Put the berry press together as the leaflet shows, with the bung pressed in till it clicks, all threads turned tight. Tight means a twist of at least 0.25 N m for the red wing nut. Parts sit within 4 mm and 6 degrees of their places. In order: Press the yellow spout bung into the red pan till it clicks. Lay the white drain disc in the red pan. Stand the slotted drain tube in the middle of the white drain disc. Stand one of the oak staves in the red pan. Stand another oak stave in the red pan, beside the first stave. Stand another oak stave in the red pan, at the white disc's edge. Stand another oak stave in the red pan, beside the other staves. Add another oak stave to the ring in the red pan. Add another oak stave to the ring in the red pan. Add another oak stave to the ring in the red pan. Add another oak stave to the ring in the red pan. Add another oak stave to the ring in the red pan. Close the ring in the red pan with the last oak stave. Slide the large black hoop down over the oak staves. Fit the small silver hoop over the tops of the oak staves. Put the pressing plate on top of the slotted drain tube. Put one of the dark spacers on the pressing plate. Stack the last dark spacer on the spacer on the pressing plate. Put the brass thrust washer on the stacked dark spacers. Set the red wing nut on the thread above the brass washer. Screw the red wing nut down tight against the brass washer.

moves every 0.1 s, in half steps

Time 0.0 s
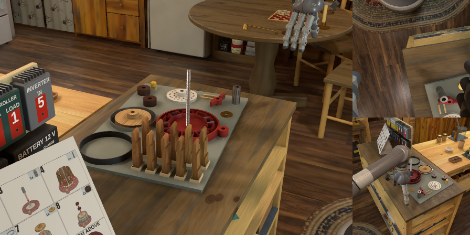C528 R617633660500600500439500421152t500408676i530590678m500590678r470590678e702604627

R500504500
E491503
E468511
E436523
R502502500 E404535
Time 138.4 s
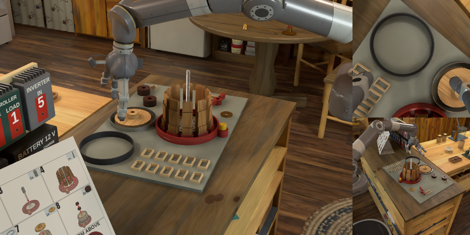C528 R452663577486599498471498596130t500423677i530624657m500577679r470616665e555575554

R450572454495492507500m500514499
R470578471497494505500t500493500
R487568488t500497500r500505496
R497546497r500504496
R500522500
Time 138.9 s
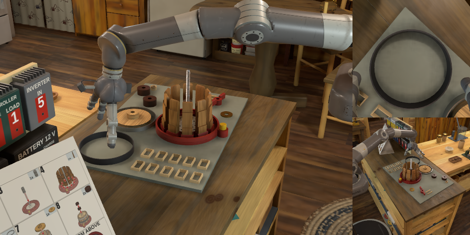C528 R444679570484599495467499594152t500408676i530624657m500591678r470622660e551591557

Rr500504496
Rr500503497
hold
Rt500498499m500501500r500503497
Rt500491495i500499501m500509496r500503498
Rt500482488i500497502m500518490r500506495
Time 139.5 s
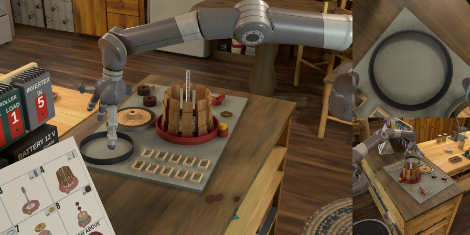C528 R444680570483598495467499594152t500403674i530624658m500595676r470621660e551591557

Rt500476482i500499500m500524485r500503496
Rt500479483i500496501m500520485r500497500
Rt500487488
Rm500506495r500497501
Ri500499500
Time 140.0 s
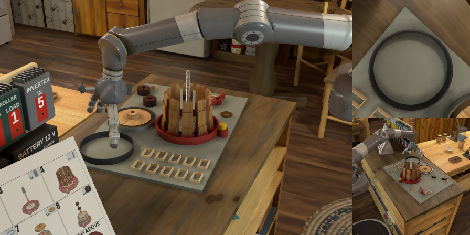C528 R444680570483598495467499594152t500382657i530619660m500617661r470619660e551591557

Rt500498499m500502499
R501514502t500507508i500491506m500489507r500491506
R500532503502502499500t500511511i500487509m500487509r500487509
R500548503t500512510m500488508r500488508
R500554503t500506504i500497502m500497501r500497502
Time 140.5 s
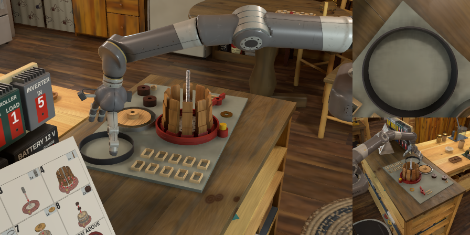C528 R444687571484599496468499595152t500390665i530607668m500607668r470607668e550595558

R500546500t500505503i500497502m500497502r500497502
R502536499i500498501r500498501
R500524500
Rt500501501
hold
Rt500503502i500495503m500495503r500496503
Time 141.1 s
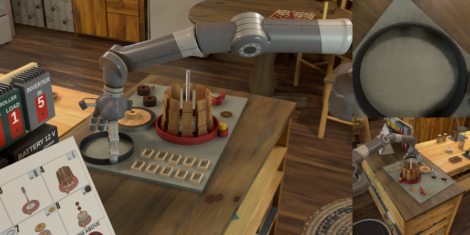C528 R444693571484599496468499595152t500393667i530605669m500605669r470605669e550600559

Rt500512508i500488508m500487508r500488508
Rt500512508i500488508m500487508r500488508
Rt500512507i500488506m500488506r500487506
R500502500t500503501i500499500m500499500r500499500
Rt500514506i500496501m500492503r500495501
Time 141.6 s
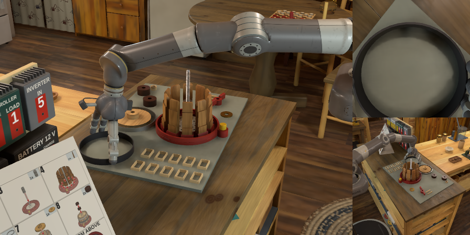C528 R444693571484599496468499595152t500400672i530592677m500597675r470593676e550600559

Rt500529510i500489504m500484506r500488504
Rt500540512i500481506m500477508r500481506
Rr500482506
Rt500541512i500479507m500473509r500478508
hold
Ri500479507
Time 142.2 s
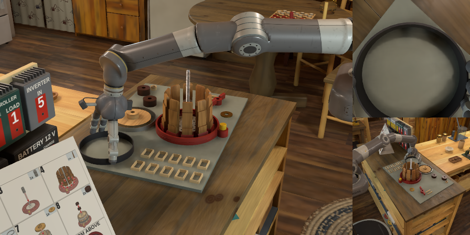C528 R444693571484599495468499595152t500402673i530591677m500596675r470592677e550600559

hold
R500500500
R500478500
R502446499e506458482
R508412503
R519396510
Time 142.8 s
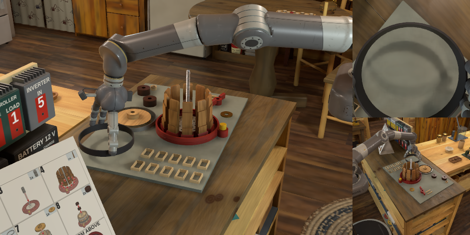C528 R445682571483599496468499595152t500401673i530590678m500595675r470591677e551592556

R531394518
R545398525
R560406533
R570414538
R575420541e549406489
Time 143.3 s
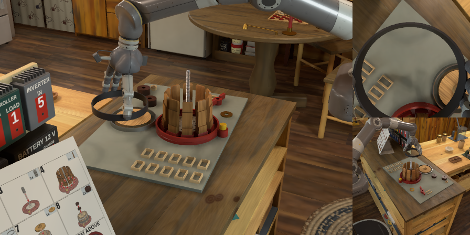C528 R458656578483598496468498595152t500401673i530590678m500595675r470591677e561563551

R576424543
R580428544
R585432546
R587438549
R587446549
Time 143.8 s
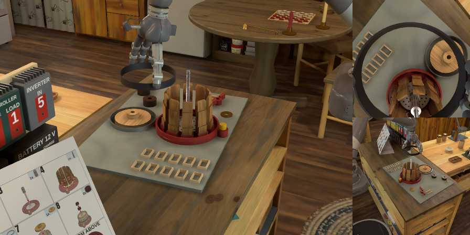C528 R480636590482598496468498595152t500401673i530590678m500595675r470591677e577540552

R591456551
R597464554
R601482556
R595506552e548464516
R563550536
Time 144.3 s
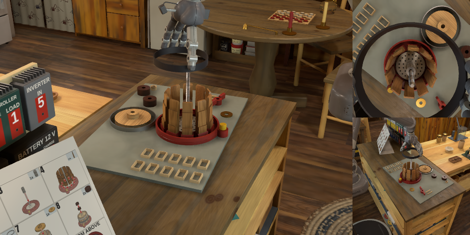C528 R506629605483598496468498595152t500401673i530590678m500595675r470591677e594525557

R530586516
R510594505500500497500
R503580503
R503560503
R503548500
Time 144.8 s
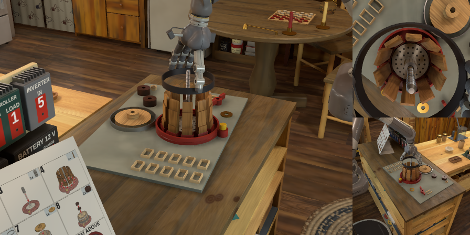C528 R510650607484599496468499595152t500401673i530590678m500595675r470591677e587530558

R500528500t500541512i500482506m500473509
hold
hold
hold
R500514500
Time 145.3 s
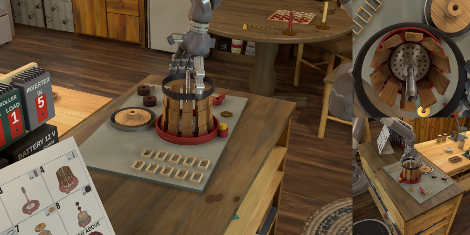C528 R510654607484599496468499595152t500401673i530590678m500595676r470591677e585531559

R500528500
R500534500502500499500
R497532497505500496500
R496530493508500493500
R495528491509500492500
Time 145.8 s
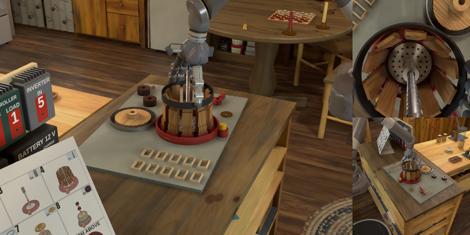C528 R510662606487599499468497595152t500401673i530590678m500595676r470591677e580536557

R498520494
R503512500
R510506502503500503500
R515504503504500507500
R511504504502500509500
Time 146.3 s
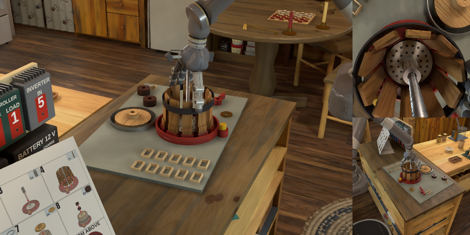C528 R511665606486599503468493594152t500401673i530590678m500595676r470591677e580536555

R505504506499502508500
R502504509499502508500
R501504507498500507500
R500502506495498507500
R495504504495498507500
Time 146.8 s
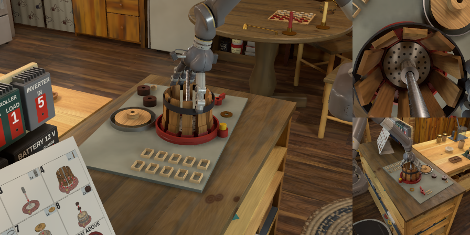C528 R511666607479598501469492595152t500401673i530590678m500595676r470591677e582534559

R495504504494500505500
R496504501491500502500
R494504500491498502500e498502513
R497504497492498499500
R498502494496500495500
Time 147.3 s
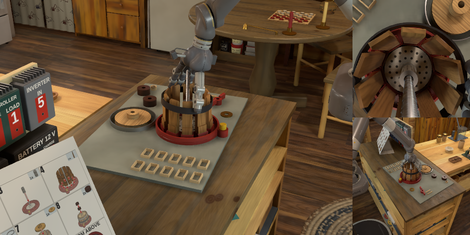C528 R510667608477597494468498595152t500401673i530590678m500595676r470591677e581535564

R498500494502500493500
R497500497503500492500t500540511r500479506
R499502498503500492500
hold
R499502498500500497500
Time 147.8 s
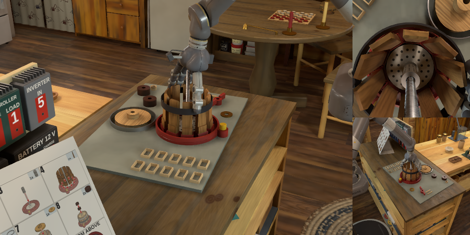C528 R509667607483599496468499595152t500401673i530590678m500595676r470591677e579537560

R504502502
R508504503
hold
hold
hold
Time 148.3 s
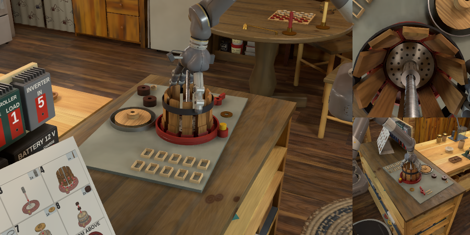C528 R510668607484599496468499595152t500401673i530590678m500595676r470591677e578537560

hold
hold
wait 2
R500502500t500524509i500490503m500484506r500487504
Rt500504502i500498501m500497501r500498501
Rt500499499i500501499m500501499r500501500
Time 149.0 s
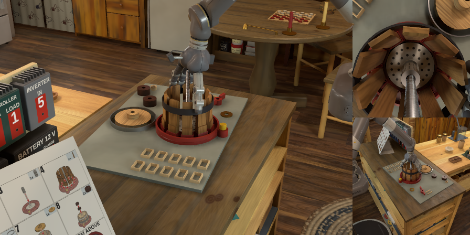C528 R510668607484599496468499595152t500400672i530591678m500596675r470592677e578537560

Rt500498499i500503499m500503498r500502499
Rt500495497i500505497m500505497r500506497
Rt500490493i500513492m500513492r500513492
Rt500492494i500512492m500509494
Rt500495496m500504496
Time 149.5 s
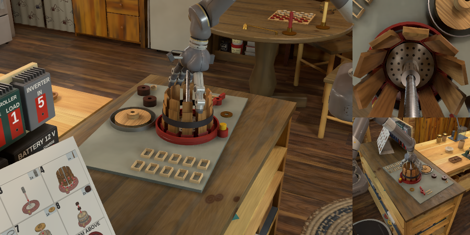C528 R510668607484599496468499595152t500394668i530600672m500605670r470601672e578537560

Rt500498499
Rm500499500
R500492500t500501501
R500464500
R494438502t500505503i500496503m500497502r500496502
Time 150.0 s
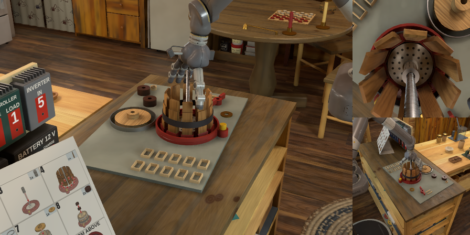C528 R510662607484599496468499595152t500393667i530605669m500604669r470604669e580535560

R475426508m500497503r500496503
R446440514502502496500
R412474526502504493500t500501501i500499500m500502499r500501500
R390510532502506490500t500507504i500496502m500498501r500497501
R388532533503506492500t500501500i500499500r500498501
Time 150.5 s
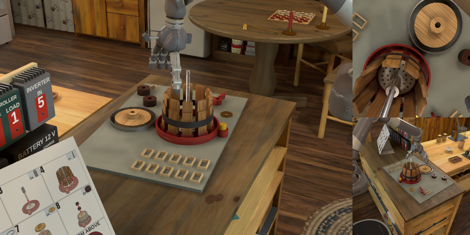C528 R489653613490599498471499596152t500399670i530600672m500602671r470600672e573543561

R397544531503504495500t500505503i500497502m500495503r500495502
R410554527502504496500t500508504i500495503m500493504r500494503
R419564525502504496500t500511505i500494503m500493503r500493503
R430564520502504499500t500496498i500503499m500502499r500503499
R442560516500502500500
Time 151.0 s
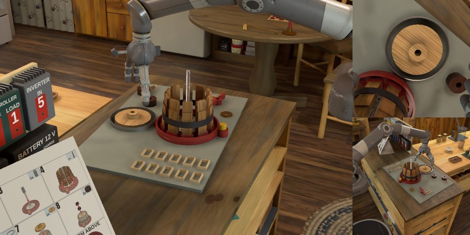C528 R467668620496600500475499597152t500404673i530597674m500597674r470596674e555573573

R449556515500502500500
R464558513
R481560506
R494540500
R498516501501500502500
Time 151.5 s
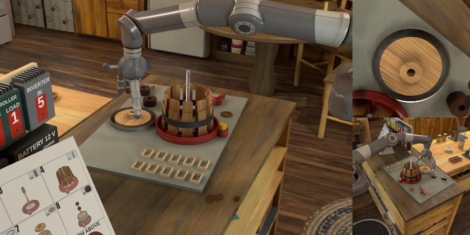C528 R461680622496600500475499597152t500398670i530600672m500600672r470600673e551591581

hold
hold
R500522500
R502542499498500501500
R500554500
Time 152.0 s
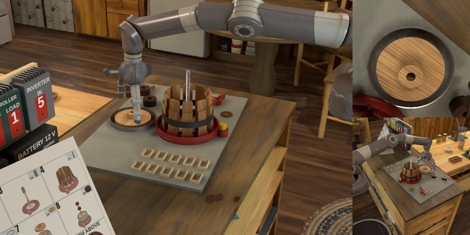C528 R461686622496600500476499597152t500398670i530600672m500600672r470600673e551594582

R500550500
R500542500
R500528500
R500516500
R500506500
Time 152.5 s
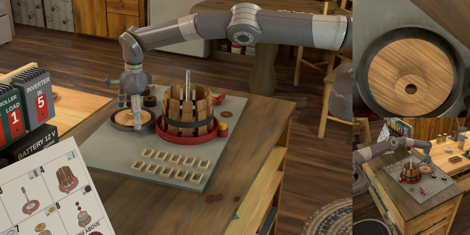C528 R461694622496600500476499597152t500398670i530600672m500600672r470600673e551599583

hold
Rt500505503i500494503m500497502r500496503
Rt500513506i500487506m500489506r500488506
Ri500487505r500487505
Rt500510504i500490503m500489504r500487503
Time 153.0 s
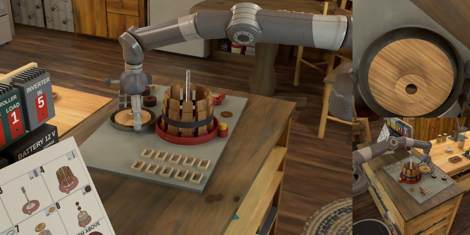C528 R461694622495600500476499597152t500405674i530589677m500594676r470589678e551599583

Rt500494497i500493501m500502499r500493501
Rt500500501i500496502m500498501r500497502
Rt500517507i500490504m500491504r500491504
Rt500535511i500484505m500482506r500485505
Rt500538510i500482505m500482506r500482505
Rt500543511i500476503m500476507r500477503
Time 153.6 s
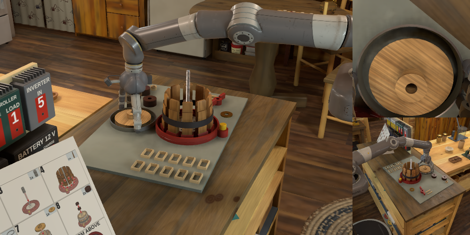C528 R461694621495600499475499597152t500405674i530586679m500591677r470586679e551599583

Rm500475507r500476503
Ri500476503
Rm500477507r500478504
R500500500
R500476500
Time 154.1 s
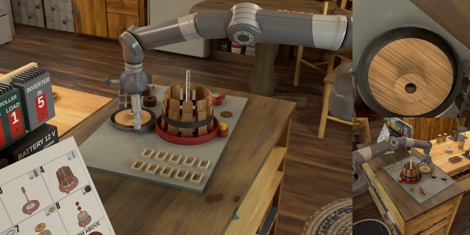C528 R461694622496600499476500597152t500404674i530584678m500590678r470584678e551599583

R499446498e501460483
R499412498e506444482
R502396499e510436487
R504388499e512434490
R511388498e515434487
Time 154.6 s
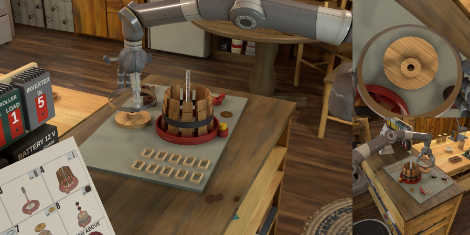C528 R461671621495600500476499597152t500404674i530584678m500590678r470584678e552585579

R517388496
R525388492
R535392488
R549400487
R571418481
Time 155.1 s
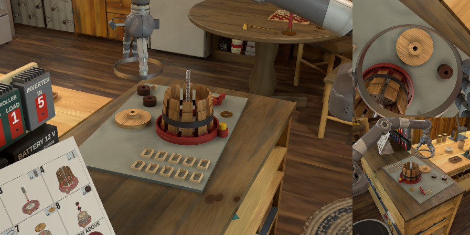C528 R469641619495600500476499597152t500404674i530584678m500590678r470584678e560563572

R587436475t500544511m500478506
R601456471
R606476470e573414447
R607500468e570428453
R604524471499500496500
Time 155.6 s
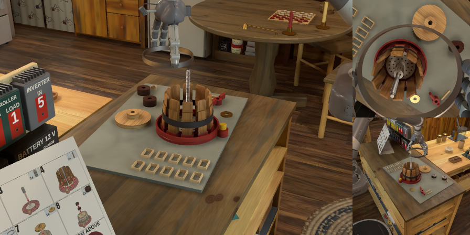C528 R496630611494600500476499597152t500404674i530584678m500590678r470584678e579537557

R585552477
R562574483
R532582491
R509574498
R501562502
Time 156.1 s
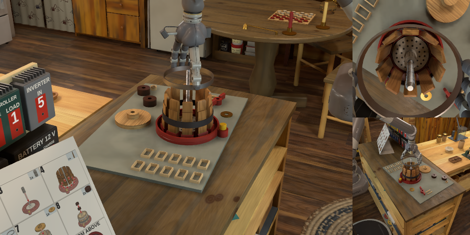C528 R510648607496600499476500597152t500404674i530584678m500590678r470584678e582534554

R501550502
R502528499
R500508500
Rm500479506
hold
R500502500
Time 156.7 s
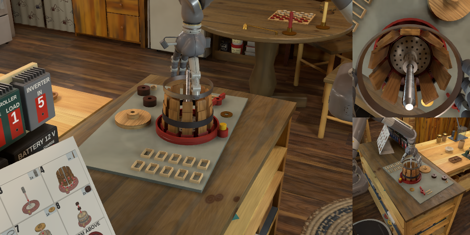C528 R510655607496600499476500597152t500404674i530584678m500590678r470584678e579537555

R500510500
R501520502497500500500
R501524502
R498524501
R500524500e491510492
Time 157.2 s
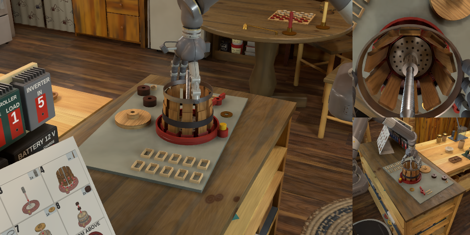C528 R510660608496600498476501597152t500404674i530584678m500590678r470584678e577539556

R500528500e489512494
R500532500e492510499
R500532500
R501520502
hold
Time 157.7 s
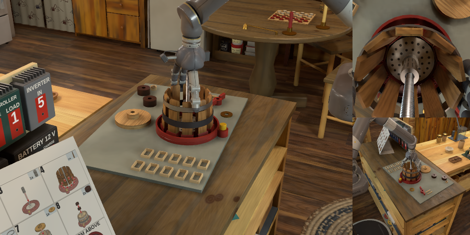C528 R510667608496600498476501597152t500404674i530584678m500590678r470584678e574543555

Rt500545511m500480506
hold
Rt500533510i500483504m500485505r500484504
Rt500511505i500494502m500495502r500495502
Rt500499500i500501500m500501500r500501500
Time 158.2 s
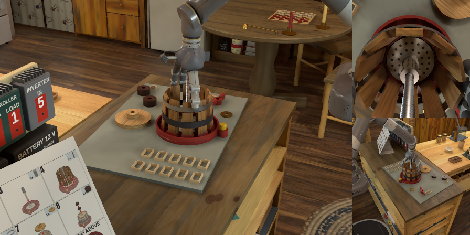C528 R510667607496600498476501597152t500404674i530585678m500590677r470585678e574543555

Rt500498499i500502500m500502500r500502500
Rt500497498i500503500m500503499r500503500
Rt500496498i500504500m500504498r500504500
Rt500490493i500515494m500511493r500515494
Rt500493495i500515493m500509494r500514493
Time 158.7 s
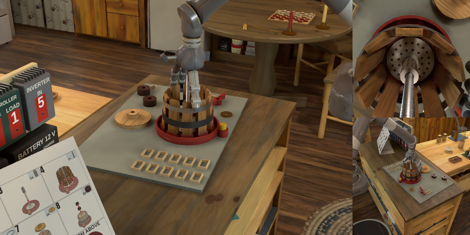C528 R510667608496600498476501597152t500397670i530595675m500598674r470595675e574542555

Rt500496497i500511494
Rt500499499
hold
hold
R500498500
R500474500
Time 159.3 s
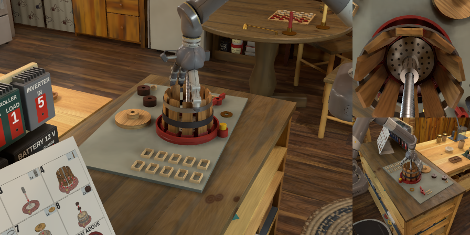C528 R510666607496600498476501597152t500395668i530602671m500602671r470602671e574542555

R499444498t500505503i500497502m500496502r500496502
R492418497500498500500t500513508i500489507m500489507r500489507
R478412493502494499500m500489507r500489507
R442450482503486497500t500511505i500489505m500490505r500490505
R406498473503478497500t500511502i500488502m500488502r500488502
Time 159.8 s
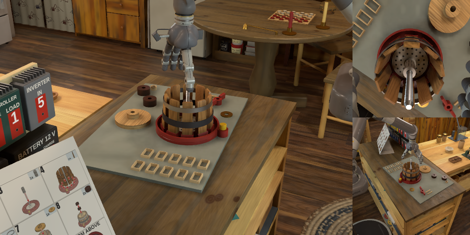C528 R501648604496600499468500595152t500408675i530590677m500590678r470590678e579538554

R390532479503472497500t500508501i500490501m500489501r500489501
R390544492504470499500t500502500i500487500m500488500r500488500
R398546517503468500500t500497500i500488500m500488500r500489500
R404546538504468502500t500505500i500488500m500489500r500489500
R416544559503472503500t500511500i500488500m500489500r500489500
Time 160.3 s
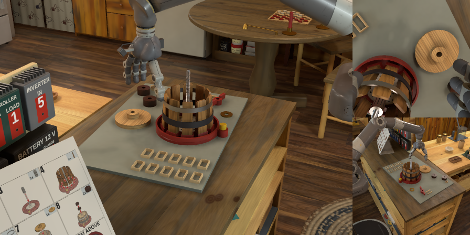C528 R472659608499600502442497582134t500414676i530571678m500571678r470572678e561561563

R430542569503476503500t500512500i500488500m500488500r500489500
R444554567503480503500t500511499i500488500m500488500r500489500
R458574555503484503500t500510499i500488500m500488500r500489500
R472580535501490502500t500510500i500488500m500488500r500488500
R489568515500496503500t500511500i500488500m500488500r500488500
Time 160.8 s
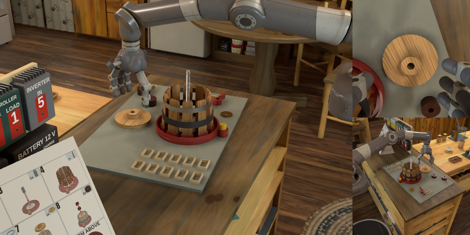C528 R461675621498600504431496572101t500430676i530553678m500554678r470555678e552587581

R498544504t500512500i500488500m500488500r500488500
Rt500512500i500488500m500488500r500488500
Rt500512500i500495500m500495500r500489500
R500502500t500512500i500495500m500495500r500495500
Rt500511500i500497500m500496500r500496500
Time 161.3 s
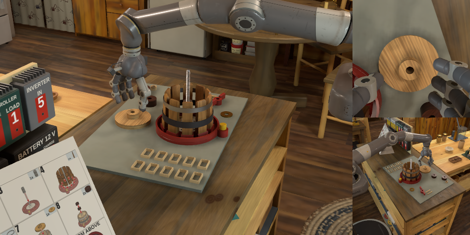C528 R461679622497600504431495572072t500446676i530541678m500542678r470541678e552589582

Rt500511500
Rt500512500i500498500
Rt500505499i500496499m500496499r500496499
R501504502t500501500i500499500m500499500r500499500
Rt500504500i500498500m500498500r500498500
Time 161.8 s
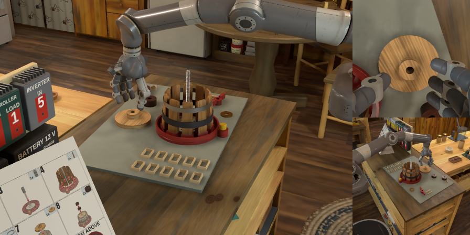C528 R461679622497600504431495572058t500456676i530538678m500538678r470538678e552589582

Rt500514497i500494499m500494499r500494499
Rt500503500i500501500m500501500r500501500
hold
R500508500
R500532497500498500500
